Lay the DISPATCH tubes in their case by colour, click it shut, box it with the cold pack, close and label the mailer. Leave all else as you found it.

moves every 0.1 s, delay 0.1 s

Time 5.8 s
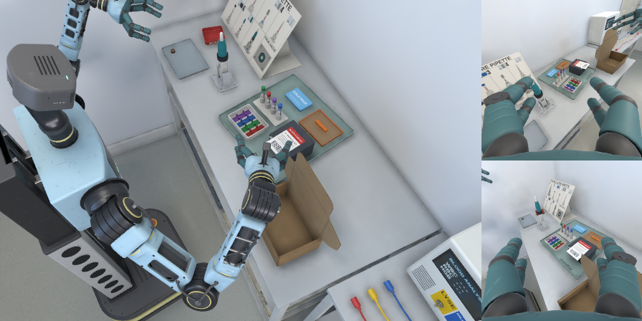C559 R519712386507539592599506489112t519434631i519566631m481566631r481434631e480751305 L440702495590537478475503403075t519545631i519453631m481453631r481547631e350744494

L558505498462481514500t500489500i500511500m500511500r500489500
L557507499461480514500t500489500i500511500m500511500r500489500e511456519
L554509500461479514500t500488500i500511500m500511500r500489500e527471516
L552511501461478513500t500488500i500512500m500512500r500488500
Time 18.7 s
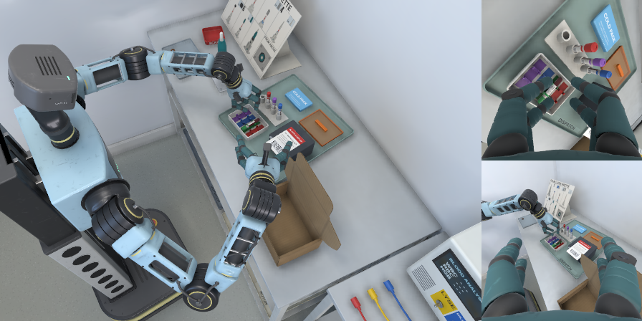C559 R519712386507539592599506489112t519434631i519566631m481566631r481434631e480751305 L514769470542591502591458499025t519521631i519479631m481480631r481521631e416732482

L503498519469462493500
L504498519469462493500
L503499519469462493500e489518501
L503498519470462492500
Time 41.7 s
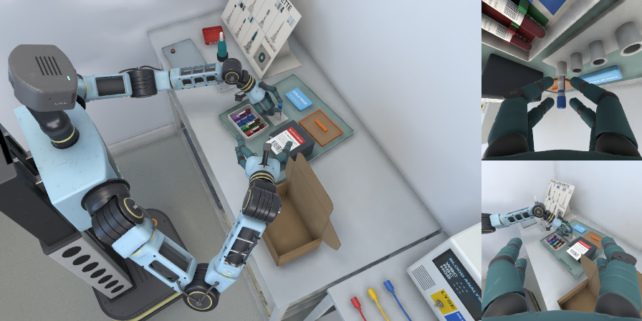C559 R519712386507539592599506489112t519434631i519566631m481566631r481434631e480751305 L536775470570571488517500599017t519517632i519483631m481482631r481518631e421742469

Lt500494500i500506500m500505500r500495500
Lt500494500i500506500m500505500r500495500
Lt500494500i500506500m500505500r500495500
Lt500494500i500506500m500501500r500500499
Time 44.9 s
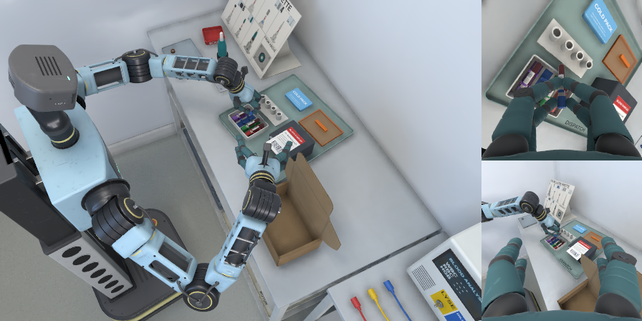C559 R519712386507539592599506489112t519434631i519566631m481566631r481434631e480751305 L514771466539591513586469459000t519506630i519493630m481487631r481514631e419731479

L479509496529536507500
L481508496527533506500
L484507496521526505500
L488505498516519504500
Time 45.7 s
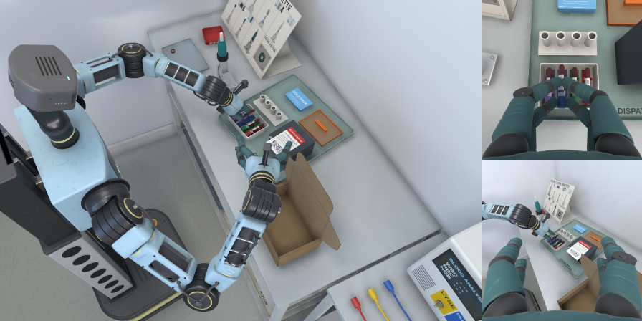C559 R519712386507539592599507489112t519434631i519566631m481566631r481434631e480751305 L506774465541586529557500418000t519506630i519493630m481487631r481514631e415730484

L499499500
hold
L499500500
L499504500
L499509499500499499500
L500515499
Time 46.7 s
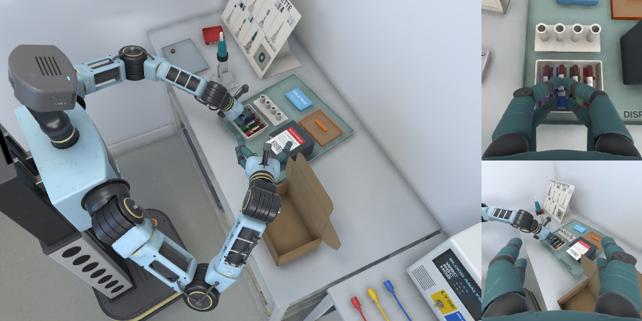C559 R520712386507539592599506489112t519434631i519566631m481566631r481434631e480751305 L507781464542586529558500418000t519506630i519493630m481487631r481514631e415733482

L498505500
hold
hold
hold
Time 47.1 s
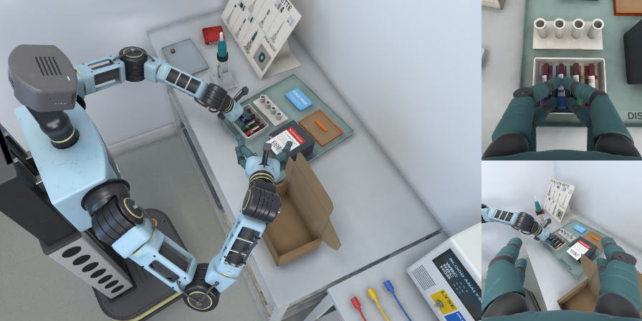C559 R519712386507539592599506489112t519434631i519566631m481566631r481434631e480751305 L507782464542586529558500418000t519506630i519493630m481487631r481514631e415733482

R499500499496501497500t500506500i500494500m500494500r500506500
R498501498490502494500t500512500i500488500m500488500r500512500 L499497501t500502500i500499500m500503499r500497499
R498503497482503489500t500511500i500489500m500489500r500511500 L499493501t500509500i500492500m500497499r500503499
R497505496474504485500t500511500i500489500m500489500r500511500 L498487500t500513501i500487501m500493500r500507500
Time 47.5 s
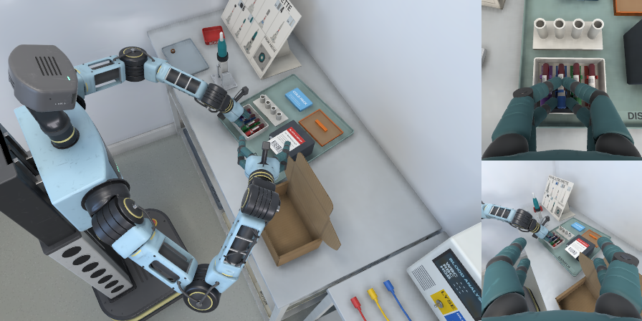C559 R520713385511546588599501487095t519445631i519556632m481556632r481444632e481748303 L507782464542586529558500418002t519509630i519491631m481486631r481514631e415733482

R498507495468505481500t500511500i500489500m500489500r500511500 L497475500500499500500t500511501m500493500r500507500
R498508493465506479500t500511500i500489500m500489500r500511500 L494463501m500495500r500505500
R498508492463506478500t500511500i500490500m500490500r500510500 L485453502500498499500r500502500
R498508492463507477500t500511500i500490500m500490500r500510500 L474447504501498498500
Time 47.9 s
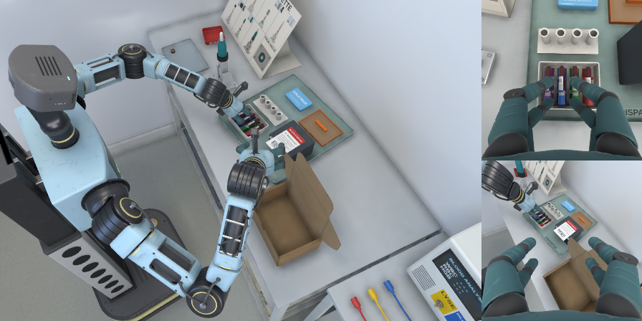C559 R520716383527570566596475486070t519458631i519544632m481544632r481456632e486734299 L505772465542586530558500419023t519520631i519480632m481479631r481521631e414729484

R498508493462507477500t500511500i500489500m500489500r500511500e518462512 L463446505502497498500
R498509493462507477500t500512500i500489500m500489500r500511500e517463516 L457447506502496498500
R498509493463506478500t500512499i500489499m500489499r500511499e516466518 L453448506502496498500e476485520
R498509493466506480500i500488499m500488499r500512499e514471520 L451448506502496498500
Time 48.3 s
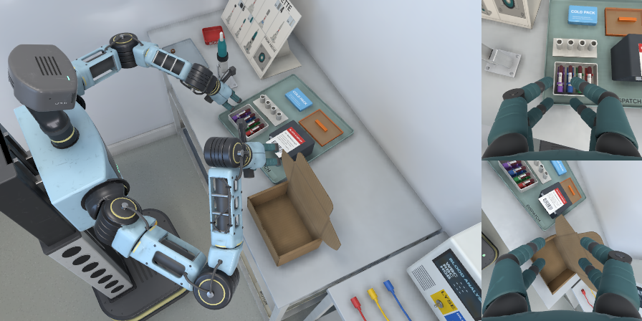C559 R520720380550581531586449496043t519472631i519532632m481532632r481468632e491722303 L494756466543584533561499421024t519520631i519480632m481479631r481521631e408723491

R498507495473505483500t500506500i500489500m500489500r500511500e511477518 L451449506502495498500
R498504496480504487500i500495500m500495500r500505500e507481512 L451449507502495498500
R498502498488502492500t500501500i500499500m500499500r500501500 L451449507503495498500e474469516
Rt500507498i500491497m500491497r500509497 L451449507503495498500e468458516
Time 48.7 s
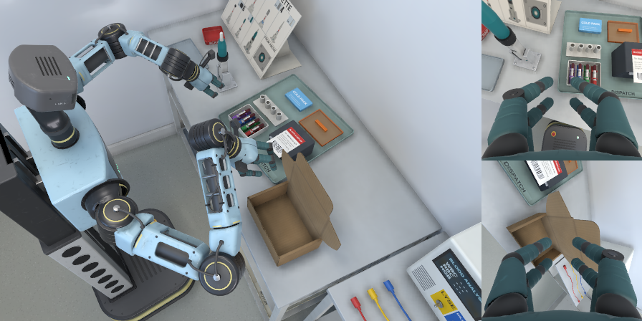C559 R520721378563577508577436507029t519478631i519523631m481523631r481477631e494716307 L479740469544582536565499424024t519520631i519480632m481479631r481521631e400718497

Rt500501500i500499500m500499500r500501500 L452451506e466452513
R499500500499500500500t500505499i500492498m500492498r500508498 L456455505502496499500e467454509
Rt500497501i500502501m500502501r500498501 L464463504e471461505
L473473503501497499500e477470502
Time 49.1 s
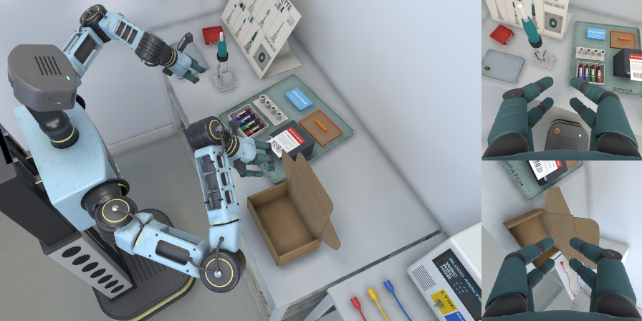C559 R520722378564576507576436508020t519482630i519518630m481518630r481482630e494716308 L465726471545580540568500426024t519520631i519480632m481479631r481521631e389704500

L484484502500498500500e485481501
hold
hold
hold
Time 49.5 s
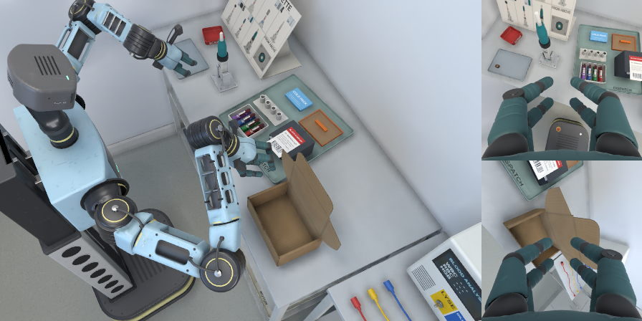C559 R520722378564577506576436508026t519479631i519521631m481521631r481479631e494716308 L462722471544580541569500427024t519520631i519480632m481479631r481521631e385699500

R499499499
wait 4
R498499499
hold
hold
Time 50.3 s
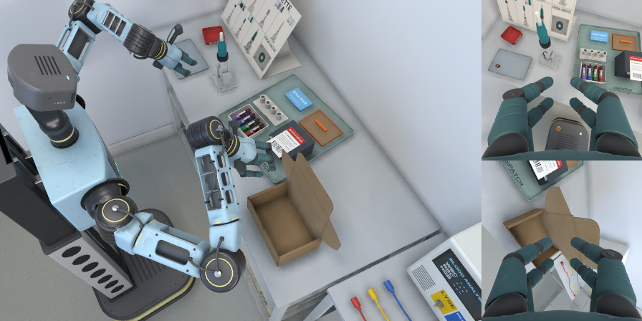C559 R520721378564577507576436508026t519479631i519521631m481521631r481479631e494716308 L462722471544580541569500427024t519520631i519480632m481479631r481521631e385699500

hold
hold
B502501503
B506504513
R499500501 B512508528
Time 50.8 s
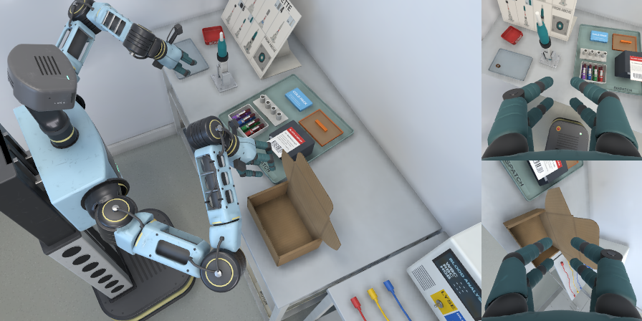C559 R520721380564576508576436509026t519479631i519521631m481521631r481479631e495716310 L461721472543580542570500428024t519520631i519480632m481479631r481521631e384699501

B519512544
B525515557
B529518567
B532521573
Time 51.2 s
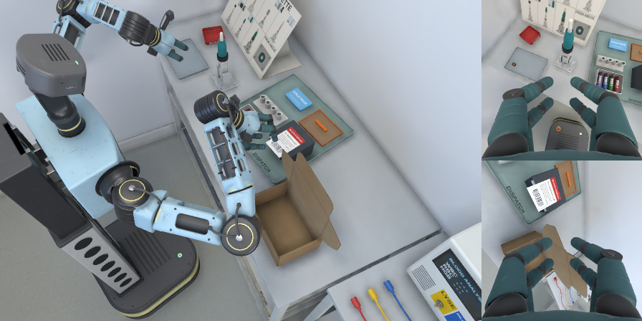C559 R523722411562577517574436520026t519479631i519521631m481521631r481479631e509716338 L450722493536580548580500440024t519520631i519480632m481479631r481521631e370699510

B533522577
B533522577
B532521573
B529519566
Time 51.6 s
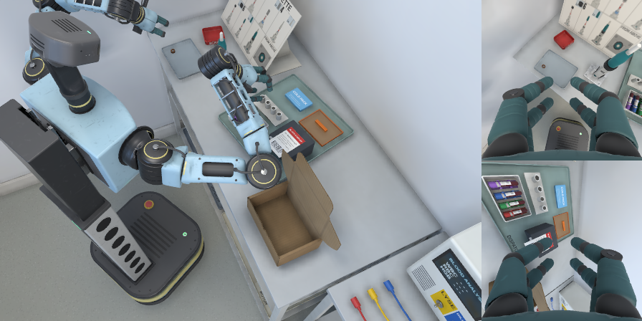C559 R518722455557577530568436536026t519479631i519521631m481521631r481479631e520716380 L429722520525580554591500458024t519520631i519480632m481479631r481521631e348699518

B525516557
B519513545
B513508530
B506504515
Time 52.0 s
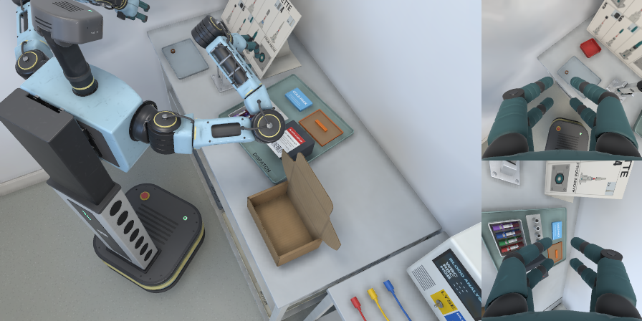C559 R510721482553577537562436545026t519479631i519521631m481521631r481479631e522716407 L413722534518580557596499471024t519520631i519480632m481479631r481521631e333699521

hold
hold
hold
hold
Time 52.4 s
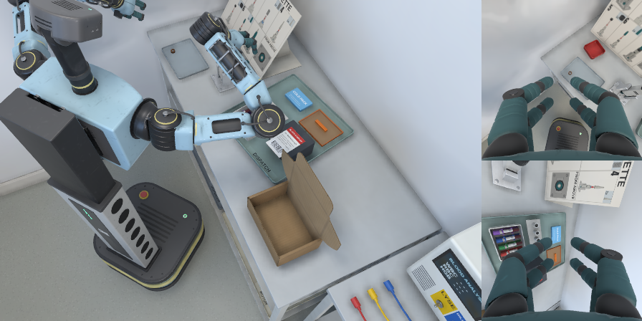C559 R510721482552576538562436545026t519479631i519521631m481521631r481479631e522716409 L413721533517580558596500471024t519520631i519480632m481479631r481521631e332699521

hold
hold
hold
hold
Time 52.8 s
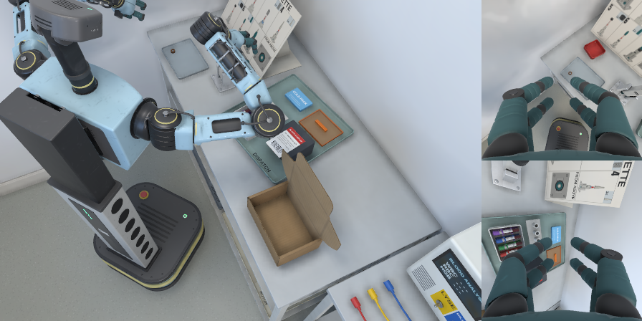C559 R510722482552577538562436545026t519479631i519521631m481521631r481479631e522716409 L413722534517580557596500471024t519520631i519480632m481479631r481521631e332699521

R506504497499500501500e501496491 Lt500509500i500491500m500492500r500509500
R514510495498500503500e502497480 Lt500521500i500479500m500480500r500521500
R528519491495500507500e502498468 Lt500531500i500469500m500469500r500531500
R539527487494500509500e501500459 Lt500533500i500465500m500465500r500534500
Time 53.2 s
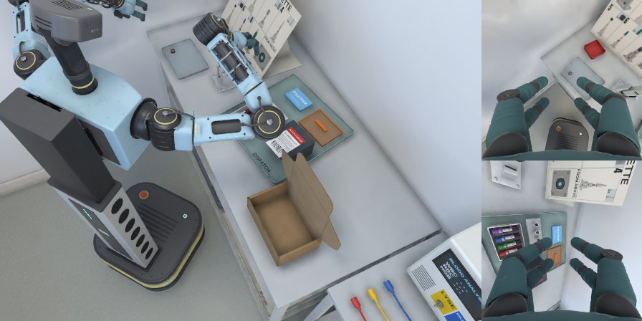C559 R513724481550579536564438546026t519479631i519521631m481521631r481479631e523715404 L413722534517580557596500471061t519540632i519463632m481462632r481538632e332699521

R549533484492500511500 Li500475499m500475499
R554537482491500512500 Lt500511499
R556539481491500513500
R557540481491500513500
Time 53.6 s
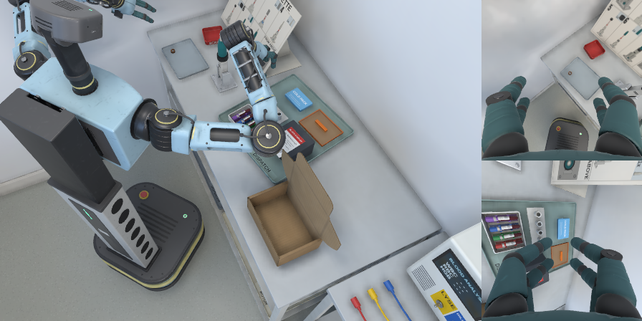C559 R531737476538589527572454552026t519479631i519521631m481521631r481479631e522715391 L413722534518580557596500471107t519562631i519438632m481438631r481562632e332699521

R557540481491501513500
R558540481491501513500
R558540481491501513500
R558540481490500513500
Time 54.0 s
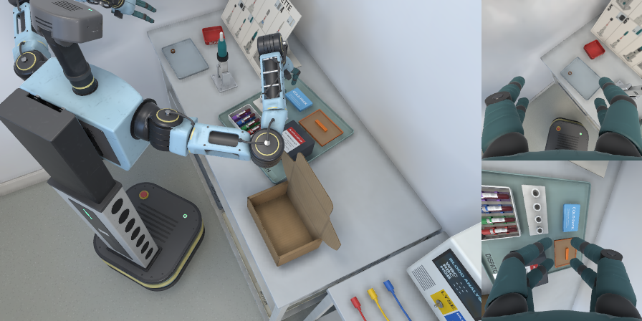C559 R547748470526595519577468555026t519479631i519521631m481521631r481479631e521717387 L413722534518580557596500471108t519562631i519438631m481438631r481562631e332699521

R557540481490500512500
R557541481490500512500
R557541482491500512500
R555542483491500512500
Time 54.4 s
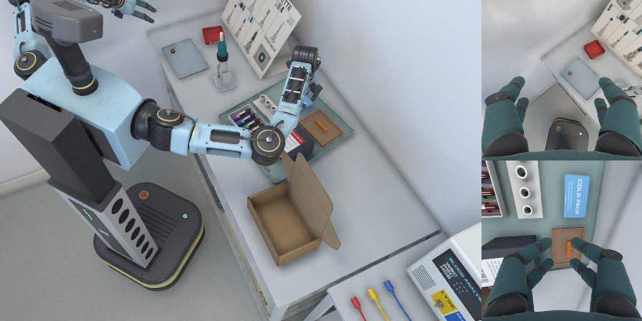C559 R565761464512599509581485557026t519479631i519521631m481521631r481479631e522720393 L413722534518580558596500471108t519562631i519438631m481438631r481562631e332699521

R547545485492500511500
R537547488493500508500
R522542492495500505500
R511533495
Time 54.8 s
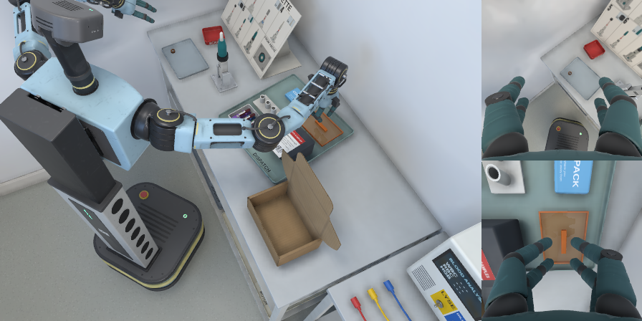C559 R579776460500600502582499558026t519479631i519521631m481521631r481479631e522724407 L413722534517580558596500471108t519562631i519438631m481438631r481562631e332699521

R503520498
hold
hold
hold
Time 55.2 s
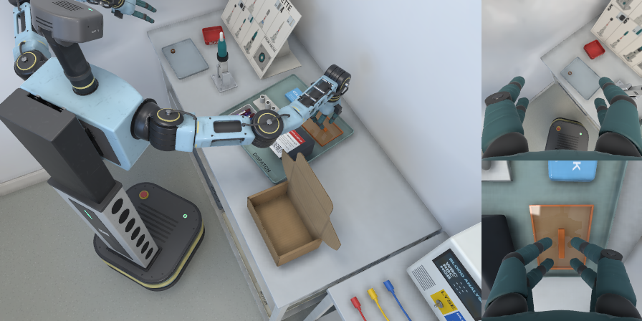C559 R580781459500600500582500558026t519479631i519521631m481521631r481479631e521725410 L413722534517580558596500471108t519562631i519438631m481438631r481562631e332699521

hold
R498499500
hold
hold
hold
R498498500 L498500499
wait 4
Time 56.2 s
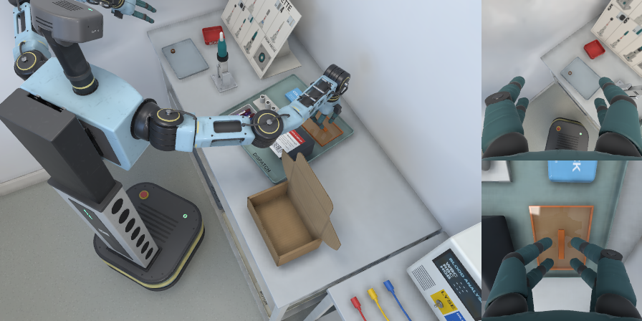C559 R580781460500600500581500558026t519479631i519521631m481521631r481479631e521725409 L413722534517580558596500471108t519562631i519438631m481438631r481562631e332699521

R498506500 L499500500
R498512500
R497516499
R498516499
R498511499
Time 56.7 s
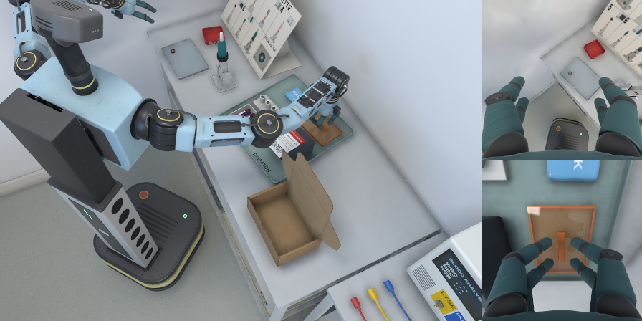C559 R580784460500600500581500558026t519479631i519521631m481521631r481479631e521727410 L413722534517580557596500471108t519562631i519438631m481438631r481562631e332699521

hold
hold
hold
hold
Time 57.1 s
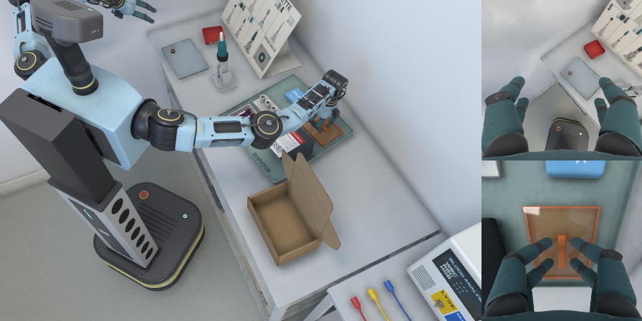C559 R579787460500600500581500558026t519479631i519521631m481521631r481479631e521727410 L413722534517580557596500471108t519562631i519438631m481438631r481562631e332699521

R499500500
hold
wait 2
Rt500505500i500495500m500495500r500505500
R498501499
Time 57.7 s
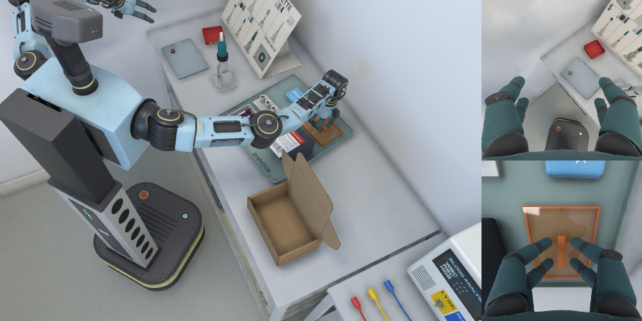C559 R580787460500600500581500558025t519479631i519520631m481520631r481480631e521727410 L413722534517580558596500471108t519562631i519438631m481438631r481562631e332699521

Rt500505500
Rt500505500i500495500m500495500r500505500
Rt500506500i500496500m500495500r500504500
R500501500i500495500r500505500
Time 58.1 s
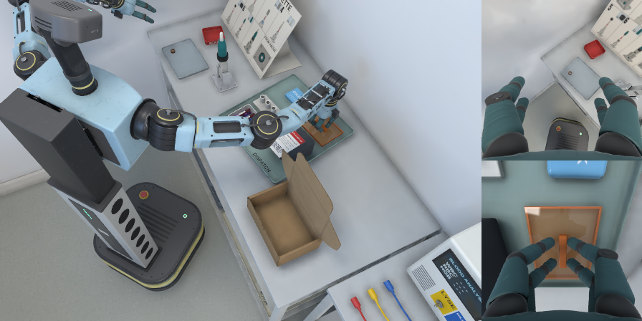C559 R579787460500600500581500558015t519484632i519515631m481515631r481486631e521727410 L413722534517580558596500471108t519562631i519438631m481438631r481562631e332699521

Rt500506499i500501500m500501500r500505500
Rt500506499i500501500m500501500r500505500
Rt500506500r500499500
Rt500501500i500496499m500497499r500503499
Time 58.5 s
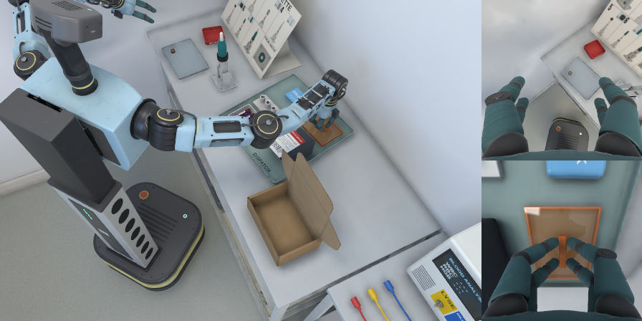C559 R579787460500600500581500558010t519490632i519515631m481515631r481488631e521727410 L413722534517580557596500471108t519562631i519438631m481438631r481562631e332699521

Rt500503498i500490497m500491497r500507497
Rt500506496i500485494m500486494r500512494
Rt500508496m500486494r500513494
Rm500488495
Ri500488495
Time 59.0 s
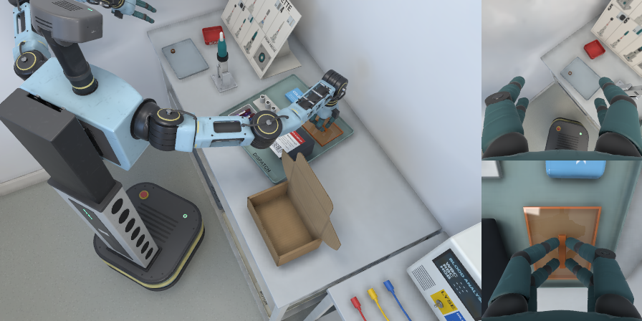C559 R579787460500600500582500558007t519489630i519513631m481512630r481489630e521728410 L413722534517580557596500471108t519562631i519438631m481438631r481562631e332699521

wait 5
R499492499
R498482499
R497465500499500500500
R493450500498500500500
R485440501497500500500
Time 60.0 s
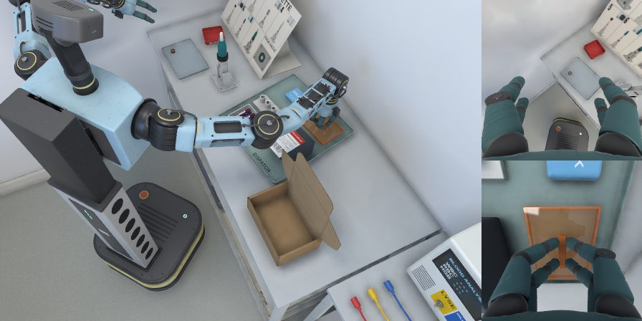C559 R579781460500600500581500558007t519489630i519513631m481512630r481489630e521725409 L413722534517580557596500471108t519562631i519438631m481438631r481562631e332699521

R474437502497500501500e503481489
R460446502496500501500e503485482
R446459502496500502500
R436478503496500502500 L498500499
